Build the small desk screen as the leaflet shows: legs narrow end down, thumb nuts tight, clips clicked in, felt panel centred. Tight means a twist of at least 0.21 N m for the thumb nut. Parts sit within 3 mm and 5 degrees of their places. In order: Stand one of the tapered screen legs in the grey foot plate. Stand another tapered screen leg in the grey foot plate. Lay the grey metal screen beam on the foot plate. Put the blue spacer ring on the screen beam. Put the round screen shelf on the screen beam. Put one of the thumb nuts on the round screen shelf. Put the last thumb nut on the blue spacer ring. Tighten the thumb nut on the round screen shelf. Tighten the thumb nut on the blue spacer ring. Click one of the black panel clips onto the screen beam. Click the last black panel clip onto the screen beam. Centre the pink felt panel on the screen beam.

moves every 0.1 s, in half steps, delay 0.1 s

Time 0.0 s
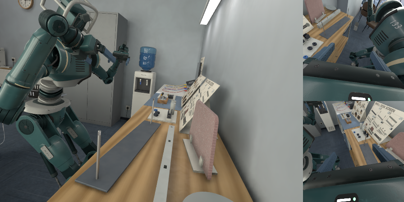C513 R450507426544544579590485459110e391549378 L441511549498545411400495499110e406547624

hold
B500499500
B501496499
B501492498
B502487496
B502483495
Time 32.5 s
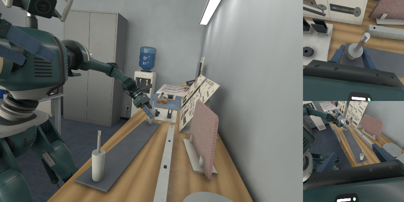C513 R441507339555544571583485446110e376549300 L509574472569569478469500405054e432523548

R520506503496512505460 L486482503
R541512509490518509460 L476466508
R571520522489518513460 L469456510
R587524530489514513460 L466456511499498502496
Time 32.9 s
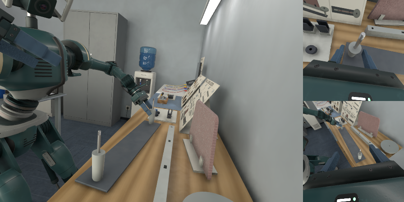C513 R448508341558550565579486440088e375546298 L505569474569569478469500405054e430521549

R574524525491512512467 L473462505501498503500
R552518515493512508500 L480468501501496503500
R543514512496514505500 L484474498500496504500
R543514512496514505500 L485472499500496504500
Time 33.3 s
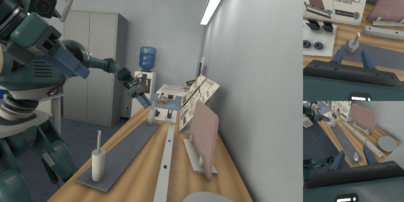C513 R462513345559558556574488434052e375530292 L500562475568570480471500404050e426517552

R543516510495516507500e522456493 L487470495500496504500
R553522507494526511500e567506504 L487460482504496508500
R564526511493536514500e603536515 L491448471504496512500e549500482
R569532511491544518500e615534524 L497442463505496517500
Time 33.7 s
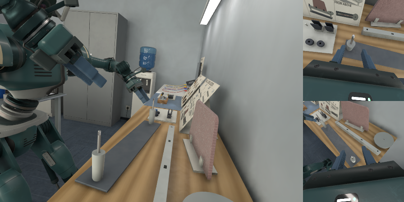C513 R474518348563566541561491421050e388525291 L497552471564575483474500403050e431516549

R569534504492554521500 L509436452504494523500
R569538498492564522500 L524440441504490529500
R564540494494570523500 L546454438505474534500
R557542491497574525500 L560474443503458537500
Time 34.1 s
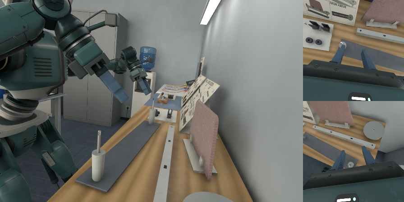C513 R487525348563576514529493405050e405528297 L501541462552585489481499402050e447516540

R548542486502576524500e583488546 L560498454502442535500e583470390
R543542486504576523500e567470538 L559514462498430529500e560454407
R540544485507578522500e553448528 L557524468495422524500e543452420
R537544482511578521500e546440526 L552530470493420519500e537472422
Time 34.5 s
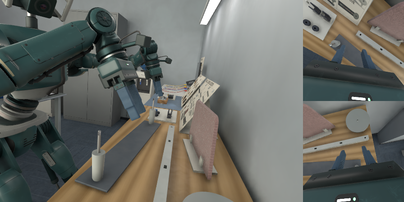C513 R497534345548586485476496403050e424525306 L513541452530595508526500403050e466510517

R533546480514578520500e541444528 L548536469490418515500e531498422
R533548480516582519500e538450531 L546542464487414512500
R531550480518584515500e536466535 L544550461486412510500
R530550477521584512500e534490536 L539556457486416508500
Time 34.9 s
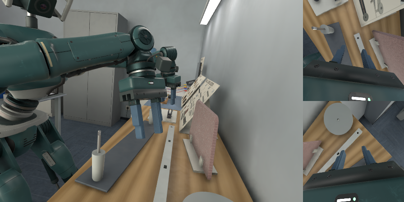C513 R504544341521594474426498433050e433513313 L523549445511598514577500436050e473508500

R530554477524584509500e528510534 L532566459485424507500
R529558474526584505500 L526572465486436503500
R526562476525582503500 L515562482491462501500
R521562478522574499500 L506546496
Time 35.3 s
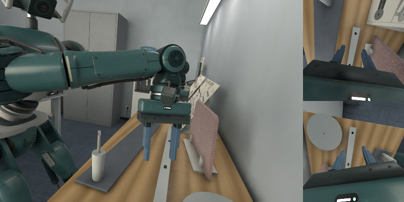C513 R510556336501599485401500488050e439513320 L529562437501600507598500482050e475514486

R512554485513544499500 L501526503
R505542493505516498500 L501514503
R501528498501504498500
R501514498
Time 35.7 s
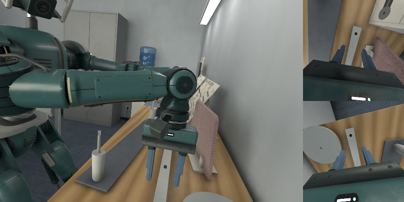C513 R513566333499600493401500516050e441519322 L530567437501600507599500484050e475517486

R500506500
hold
hold
R500504500 L500504500
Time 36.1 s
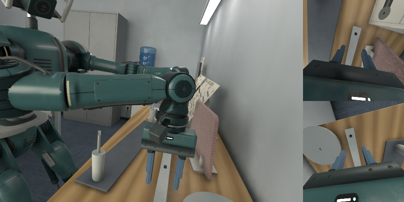C513 R513568333499600493401500517050e440520322 L530567437501600507599500483050e475518486

R501524498 L499518502
R499546497 L500536504
R499556497 L500546504
R501552496 L502546505500498500500
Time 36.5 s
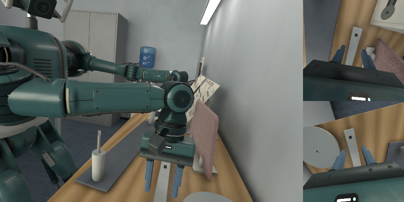C513 R513574333499600493401500517050e440522322 L530572438501600507599500483050e475519486

R501544498500498500500 L500542504
R499536497 L501538503
R499524497 L499532502
R501512498 L499526502
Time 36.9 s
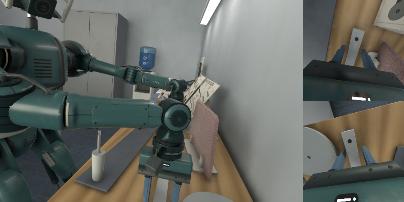C513 R513583332499600493401500516050e440527323 L530582438501600507599500484050e474524486

R500506500 L501518503
L501510503
R500500500 L500504500
hold
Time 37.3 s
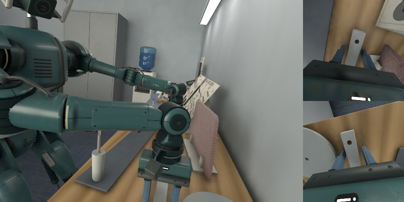C513 R513584332499600493401500516050e440527323 L530584439501600507599500484050e474525486

R500498500500500500460 L500500500500500500460
R500498500500500500460 L500500500500500500460
R500500500500500500460 L500500500500500500460
R500500500500500500461 L500500500500500500462
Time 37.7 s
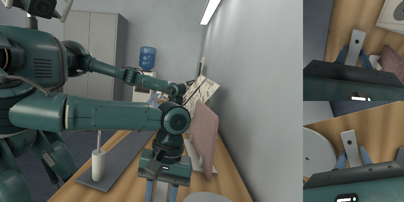C513 R513584332499600493401500516034e440527323 L530584439501600507599500484033e474525486

hold
hold
hold
hold
R500476500 L500474500
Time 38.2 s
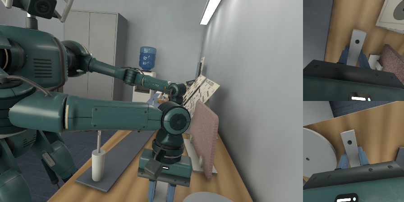C513 R513584332499600493401500517028e440527323 L530584439501600507599500483028e474525486

R499448502 L500448500
R492422505500500500500 L496422505
R482416513 L491418512500500500500
R467420526502500501500 L483420523500502500500
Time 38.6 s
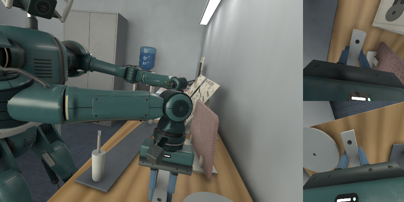C513 R512573333499600493402500517028e439521321 L529573440501600507599500483028e475520489

R451432539502502501500 L474430535500504500500
R442436547502504501500 L469436544501506498500
R439438550502504501500e480470473 L468438546500506500500
R439440550502504501500e480450473 L468440546500506500500
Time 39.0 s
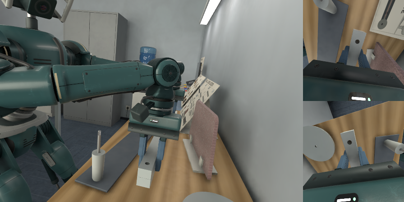C513 R503560340499600492402501521028e436519316 L525561446502600507598500479028e473516497

R436442551502504501500e483436477 L468440546500506500500e484458556
R436444551501504503500e490462488 L466440545500506500500e480444554
R439444550501504503500e483426487 L466440545500506500500e477446549
R443454543501504503500e482416491 L470452540500506500500e478460543
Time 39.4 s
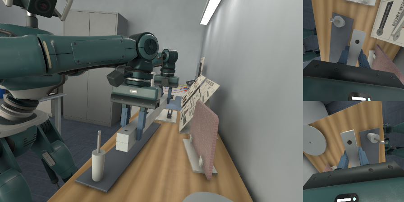C513 R489546352499600493404501527028e431504311 L517547456502600507596500473028e469505512

R453464536e484438496 L477464534500504500500e480466535
R471490521501500503500e494480498 L485488522e485482522
R491512507 L497510509
R498518499 L501516503
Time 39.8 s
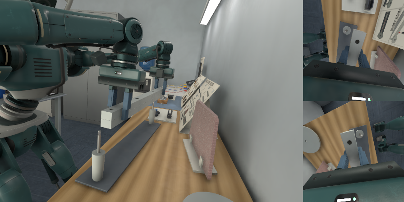C513 R481540359498600493405501531028e430497311 L513541462502600506595500470028e466501516

R500512500 L503510503
hold
hold
hold
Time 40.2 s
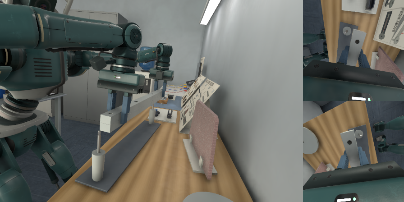C513 R481543359498600493405500531028e430498310 L512544462502600507595500470028e466502517

R486504503 L491500507
R472506511500494500500 L479502511
R465508515 L473502516
R469508514 L473502516
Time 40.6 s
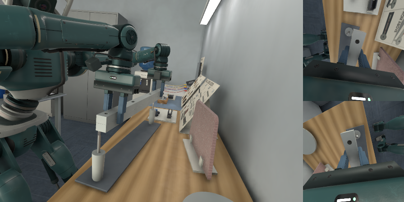C513 R477544361498600493405501531028e429498310 L509544463502600507595500469028e465502519

R480506508 L476502512500494500500
R493502502499492502500 L479502511
R498504499 L488502508
R501506498 L498504506
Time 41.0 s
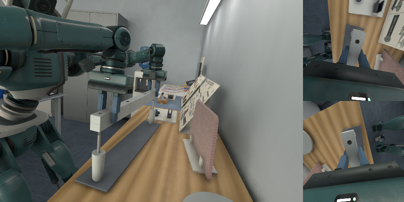C513 R474545362498600493404500529028e428498309 L504545465502600507596500471028e462503523

R501508498 L501506503
R501510496 L502508501
R501510498 L501508503
R501510498 L501508503
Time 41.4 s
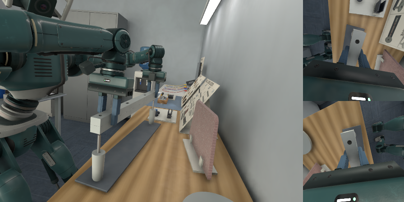C513 R474546362498600493404500529028e428499309 L504547465502600507596500471028e462503524

R501510498 L503508503
R501512498 L503510503
hold
L501502503
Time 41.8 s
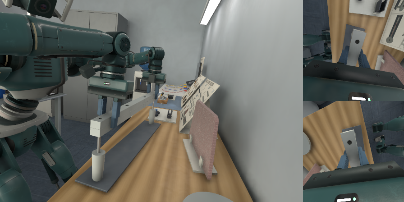C513 R474548362498600493404500529028e428500308 L504549465502600507596501471028e462505524

hold
hold
R501518498 L504516501
R499536497 L502532501
R501548498 L501546503
